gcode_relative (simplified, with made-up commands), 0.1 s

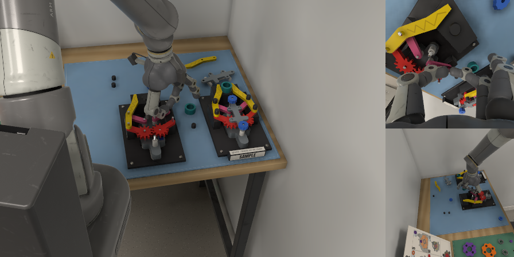R 500 -113 857, 2 -11 -99, 90 -43 6, 0, tips 0 -14 157, 30 95 176, 0 9 159, -30 95 176. Base. Camera -352 -259 1658, 70 6 -71, 14 -99 5

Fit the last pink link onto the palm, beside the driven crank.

M100 (thumb) 0.0 -2.0 1.0
M100 (middle) 0.0 6.0 4.0
